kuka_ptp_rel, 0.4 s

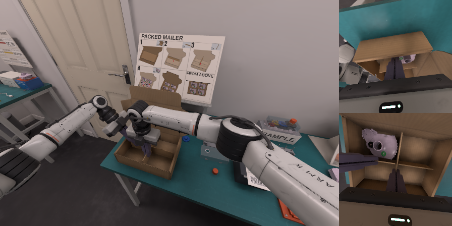R joints 75 -12 -88 55 -104 86 84, 476 107 47, 0 0 -100, -30 -95 0, 2. L joints 58 31 -53 58 93 -90 -90, 532 168 53, -18 -56 -81, 95 -31 0, 2. Torso joints 383. Base. Head 0 39. Camera 155 1 562, 77 1 -64, 1 -100 0

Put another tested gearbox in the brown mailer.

R: PTP_REL {A1 0.34, A2 0.19, A3 0.17, A4 0.33, A5 0.19, A6 0.29, A7 0.08}
R: GRIP(17.9)
L: PTP_REL {A1 0.23, A2 0.21, A3 0.07, A4 0.20, A5 0.05, A6 -0.31, A7 0.20}
L: GRIP(12.9)
